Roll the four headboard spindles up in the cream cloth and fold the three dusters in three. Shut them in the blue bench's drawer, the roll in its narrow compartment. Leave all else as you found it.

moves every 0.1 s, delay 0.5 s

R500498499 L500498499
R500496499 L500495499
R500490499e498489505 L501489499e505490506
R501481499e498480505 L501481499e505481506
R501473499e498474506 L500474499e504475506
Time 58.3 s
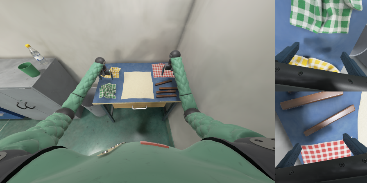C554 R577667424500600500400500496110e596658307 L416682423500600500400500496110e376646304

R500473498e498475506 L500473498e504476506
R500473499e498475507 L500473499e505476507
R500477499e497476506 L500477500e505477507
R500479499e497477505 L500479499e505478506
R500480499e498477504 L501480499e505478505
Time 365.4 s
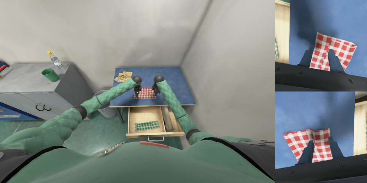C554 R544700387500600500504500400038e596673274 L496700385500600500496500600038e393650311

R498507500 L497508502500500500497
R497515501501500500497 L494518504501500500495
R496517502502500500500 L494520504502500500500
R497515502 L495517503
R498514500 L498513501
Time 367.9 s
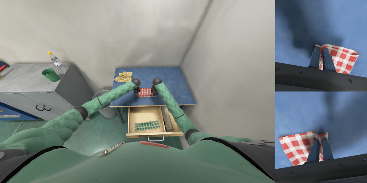C554 R543712391500600502504502400010e595673276 L494712389500600502496498600010e394651311

R499500499e494500503
R500500499500500500497e494500504
L499500499
hold
hold
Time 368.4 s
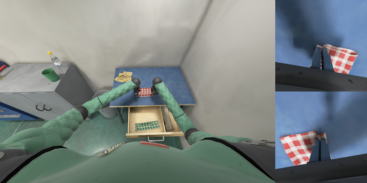C554 R543712392500600502504502400002e594673276 L494712391500600502496498600004e395651311

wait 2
R499492498501500500500 L500492498501499500500
R500483497 L500484496502499500500
R500478495502500500500 L500479495502500500500
R500476494503500500500 L499477494502501500500
R499475494505500500500 L499475493505500500500
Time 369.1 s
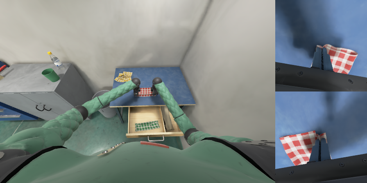C554 R543712392500600502504502400002e594673276 L494712391500600502496498600002e395651311

R499473495507500500500 L499473493507500500500
R499471494508500500500e503500495 L499472493508500500500e490493503
R499469493508500500500e503501494 L499470493508500501500
R499470491508500500500e504500494 L499469492508500501500
R499471491508500500500e506500494 L500470491508500500500
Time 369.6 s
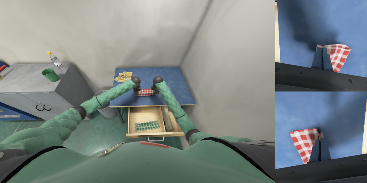C554 R543703390500600506504506400002e596673274 L494703388500600506496494600002e392650311

R500471490509500501500e506500494 L500471489508500500500
R500472489508500501500e506500493 L499472488508500501500
R500474487507500500500e506499493 L499473488508500501500
R500473486507500500500e506499493 L500473486507500500500
R500474484507500500500e506500492 L501475483506500500500
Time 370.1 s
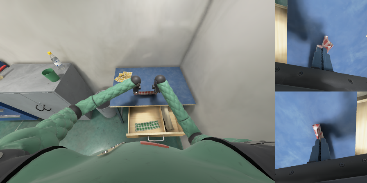C554 R543688387500598520504520402002e599673270 L494688385499598520496480598002e386647311

R500474482507500500500e506500491 L501475481506500500500
R500475480507500500500e507499489 L500475479507500501500
R501478479506500500500e507499487 L500478478507500501500
R501484479506500500500e507500484 L501484478506500500500
R500489478506500500500e507500482 L501490477506500500500
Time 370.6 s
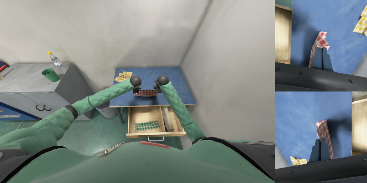C554 R543674381499594534504534406002e603673264 L493674379499594534496466594002e381645310

R500495475e507501479 L501495475
R501498473e506500479 L501498472
R501501471e507499478 L501501469
R501502471500500500500e507499476 L501502469
R500503475e505499480 L500503474
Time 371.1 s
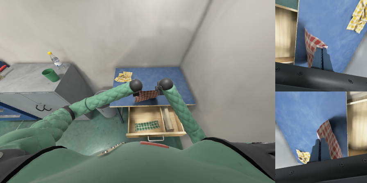C554 R543663370499589545503545411002e608673256 L494664368499590544496456589002e378645309

R500504482e504500485 L500504480
R500507490499500500500e501500493 L499508488499500500500
R500511495497500500500e499501497 L499511493497500500500
R499517497497500500500e499501497 L500517496497500500500
R499522497497500500500e499501495 L500522497497500500500
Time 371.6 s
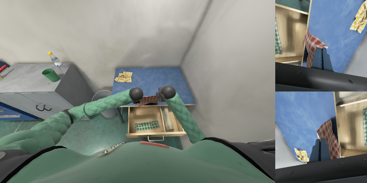C554 R544664356498588547503547412002e612673243 L495664353499588547496453588002e377648304

R500527497497500499500e499501493 L499527497497500500500
R500531497497500499500e498500493 L499531496497500499500
R499534497497500500500e498500492 L499534497497500500500
R499534497497500500500e498501493 L500534497497500500500
R500521498498500500500e498501498 L500521498
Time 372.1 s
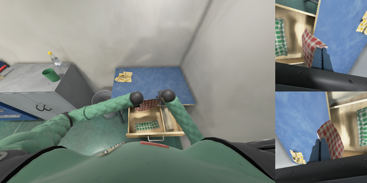C554 R544670353498590543503543410002e613672237 L495671349498590543497457590002e377651300

R500506499
hold
L500499499
hold
hold
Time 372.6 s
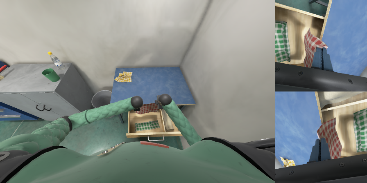C554 R544688352499593538504538408002e613672232 L495688348498593538496462593002e376654295

R499499500 L499499500
hold
hold
R500499499
hold
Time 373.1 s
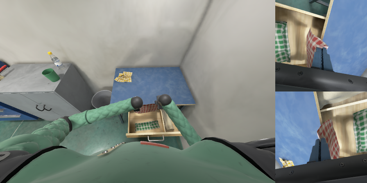C554 R544688352499593538504538407002e613672231 L495689348498593538496462593002e376654294

hold
hold
hold
hold
hold
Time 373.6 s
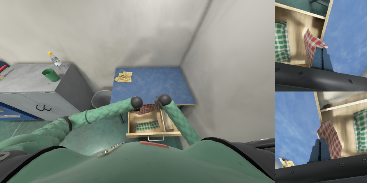C554 R544689352499593538504538407002e613672231 L495689348499593538496462593002e376654294

hold
hold
hold
hold
hold
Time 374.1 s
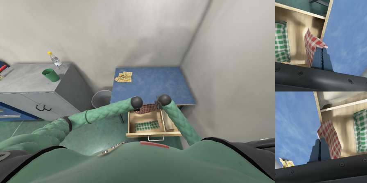C554 R544689352499593538504538407002e613672231 L495689348499593538496462593002e376654294

hold
hold
hold
hold
hold
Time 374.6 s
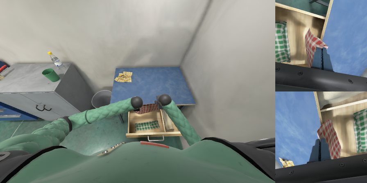C554 R544689352499593538504538407002e613672231 L495689348499593538496462593002e376654294

R499500500 L500500500
R499506502 L499506503
R499512504 L499513506
R500514503 L499515506
R499513501 L500513503
R500511498 L499511499499500500500
R500509495499500500500 L500509495
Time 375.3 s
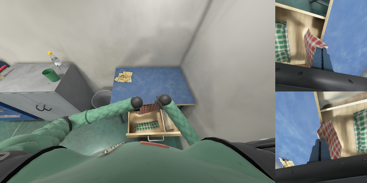C554 R544689352499593538504538407002e613672231 L495689348499593538496462593002e376654294

R500507492 L500507492499500499500
R499506490499500500500 L500506490499500499500
R500506489499500500500e498500494 L499506489499500500500
R500505488498500500500e498500494 L500505488498500500500
R500504487e499499494 L500504486
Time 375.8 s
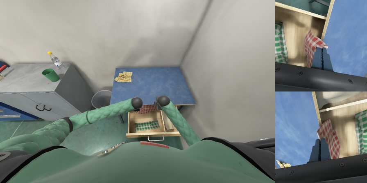C554 R544696354499593538504538407002e612672230 L495696351498593537496463593002e376655293

R500503486498500500500e501499493 L500503485498500500500
R500503485e501499493 L500504484
R500504486498500499500e501499493 L501504485499500500500
R501506487e501499494 L500505486499500500500
R501507487498500500500e501498493 L500507487498500500500
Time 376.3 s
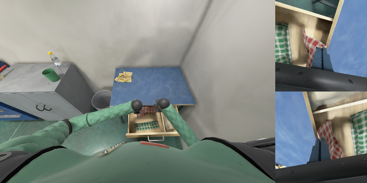C554 R544700349499594535504535406002e613672226 L495700346499594535496465594002e376656290

R500508488 L500509487498500500500
R500509488499500500500 L500510487498500500500
R500510488498500500500 L500510487
R500510489 L500509488499500500500
R500509490499500499500 L500509489498500500500
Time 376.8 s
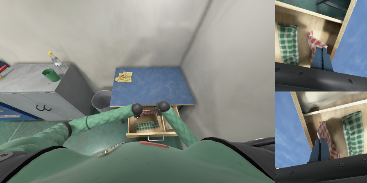C554 R544703343499595532504532405002e614671221 L495703339499595533496467594002e375658286

R500510489498500499500 L500510489
R500510489 L500510489498500499500
R500510489498500500500 L500510489
R500510490 L500510489499500500500
R500509491499500500500 L500510490499500500500
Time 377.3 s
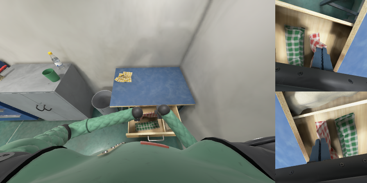C554 R545709337499596529503529405002e615670216 L496709333499596530496470595002e375660283

R500505494 L500506493
L499502497499500500500
L499499499
hold
R499499499
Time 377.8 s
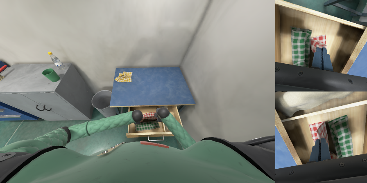C554 R545714332499596527504527404002e615668212 L496714328499596527496473596002e375661279

hold
R499495501 L500495502501500500500
R499486507501500500500e497504508 L499486508
R499479511502500500500e497504511 L499479514502500500500
R499478512502500500500e498504513 L498478516502500500500
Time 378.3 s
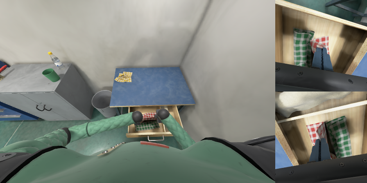C554 R545716330499597526504526404002e615668211 L496717326499597525496475597002e375662278

R499479513502500500500e499503514 L499479516503500500500
R499481513502500500500e498504514 L499481515503500500500
R499483513503500500500e498504514 L499483515503500500500
R499485514503500500500e497504514 L498484517
R499486514502500500500e496504515 L498484517502500501500
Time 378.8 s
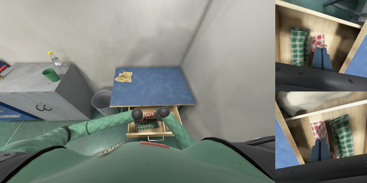C554 R544710334499596528504528404002e615669213 L496711330499596527496473596002e375661280

R498487515502500500500 L498485517503500500500
R498487516503500500500 L498486518503500500500
R498488516503500500500 L498486518503500500500
R498491515503500500500 L498489516
R498493513 L498492515502500500500
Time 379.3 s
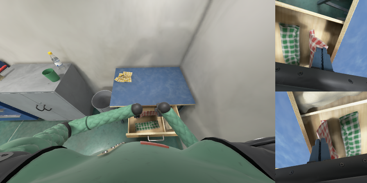C554 R544702341499595532504532405002e614670220 L495702339499595531496469595002e375658286

R498496512502500500500 L498494515502500500500
R498498512 L499497513502500500500
R499499511 L499499512
R499499509 L499499511
R499500508 L499499509
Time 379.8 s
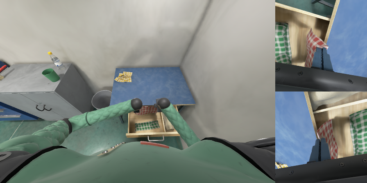C554 R544697349499593536504536407002e613672227 L494696348499594535496465593002e376656291

R499500506 L499500507
R499500503 L499500504
R499500500 L499500501
R500501499e496502501 L499500499
R500501499 L499501499
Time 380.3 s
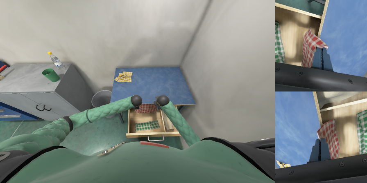C554 R543696355499593537504537407002e612673232 L494695355499593537496463593002e376654294

R499503498 L500503498
R500506495 L500506495499500500500
R500508492499500500500 L500509492
R500509489 L500510489499500500500
R500508488499500500500 L500508488
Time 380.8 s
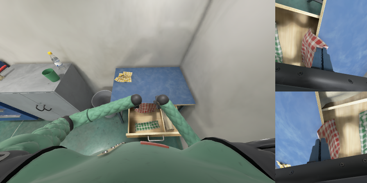C554 R543697357499593537504537407002e611673233 L494696357499593537496463593002e377654295

R500506488 L500505488499500500500
R500503489499500500500 L500503488
R500502489 L500502488499500500500
R500502489499500500500 L500502488
R500501489 L500502488499500500500e498499499
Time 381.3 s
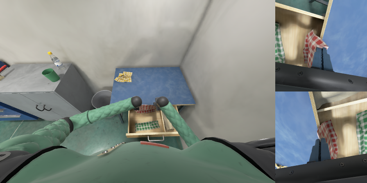C554 R543702354499593536504536407002e611673230 L494700354499593536496464593002e377655293

R500501488499500500500 L500501487e498500499
R500501488498500499500 L500501487499500500500
R501500488 L500501487
R501499488499500500500e499499493 L500500487499500500500
R500500490 L500499489
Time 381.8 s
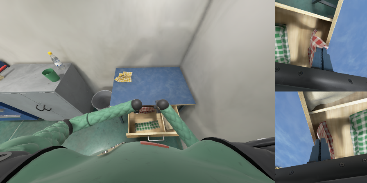C554 R543704348498594535504535406002e612672226 L494702348499594534496466594002e376657290

R499499494 L500498494
hold
hold
R500499500
hold
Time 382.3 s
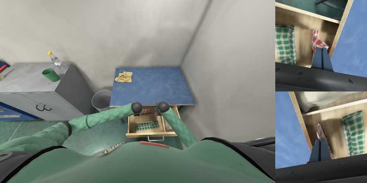C554 R544705342499595533504533406002e613671221 L495703342499595533496467594002e375657288

hold
hold
hold
hold
hold
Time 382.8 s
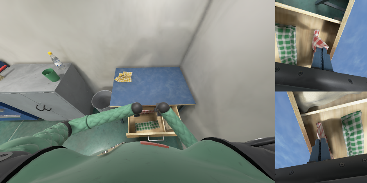C554 R544705342499595533504533406002e613671220 L495703341498595533496467594002e375658287

hold
R500489500501500500500 L500491500
R500480502502500500500 L500482502502500500500
R500478503502500500500 L500479504
R500479504502500500500 L500482505502500500500
R499483506502500500500 L499485506503500500500
R499486507502500500500 L499487507
R499489509502500500500 L499489509
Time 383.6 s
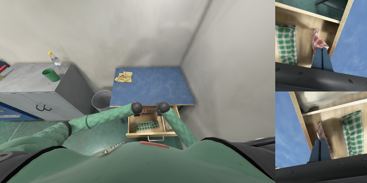C554 R544702342499594534504534406002e614671220 L495701341499594533496467594002e375657288

R499491512e494504514 L499491512501500500500
R499493515e492505518 L499493516
R499494517e493505520 L499494518
R499495515e494504519 L499495516
R499496512e495503515 L499496512
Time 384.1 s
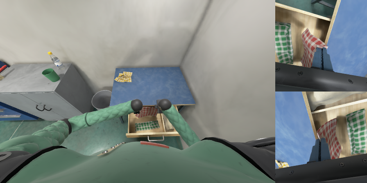C554 R544693346498593537504537407002e614671224 L495693345499593537496463593002e375656291

R499498507 L499497508
R499499504 L499499504
R499500502 L499500502
R499500502 L499501502
R499502501 L499502501
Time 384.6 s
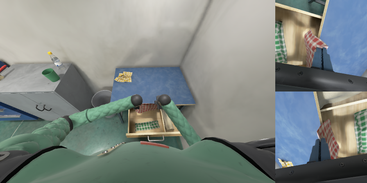C554 R544691353499593537504537407002e612673231 L495690353498593537496463593002e376654295

R499503500 L499502500
R500504499 L499504499
R500505498 L499506498
R500508497 L500508497
R499509495 L500509496
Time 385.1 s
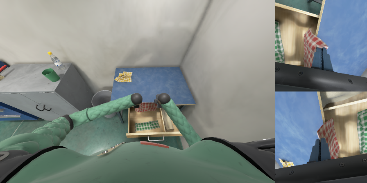C554 R543691356498593537504537407002e611673234 L494691356498593537496463593002e377653296

R500509493 L500510493
R500509490499500500500 L499509489499500500500
R500509487 L500509486
R500509485499500500500 L500509485499500500500
R500507485499500500500 L500507485499500500500
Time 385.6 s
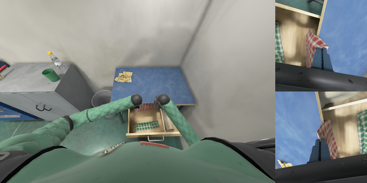C554 R544695356499593537504537407002e611673233 L494694355498593537496463593002e377654295

R500505486499500499500e499500492 L500505486
R500505487499500499500e498500492 L500505486499500500500
R500504487499500500500 L500504486498500500500
R500503487499500500500 L500503487
R500503487498500500500 L501503486499500499500
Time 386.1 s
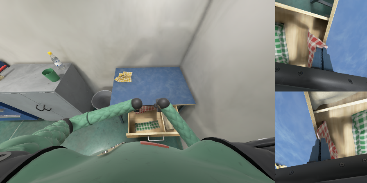C554 R544700350498593536504536407002e613672227 L494700350498593536496464593002e376656291

R500502488 L501502486499500499500
R500500488499500500500 L500500487499500500500
R500499492 L499499492
hold
hold
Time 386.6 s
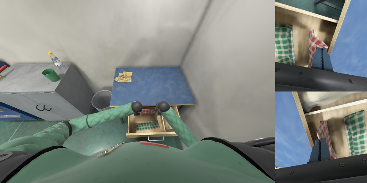C554 R544703343499594534504534406002e613671221 L495703343498594534496466594002e376658288

L500499500
hold
hold
hold
hold
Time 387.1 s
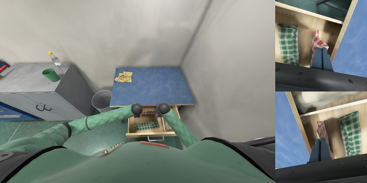C554 R544704340499594533504533406002e614670219 L495703339499595532496468595002e375658286

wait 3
R500500493499500500500 L499503497
R500502487 L500506495499500500500
R499503484499500500500 L500508494
R499504485 L500508494499500500500
R500507487498500500500e498499492 L499510493498500500500
R500509489 L500511493498500499500
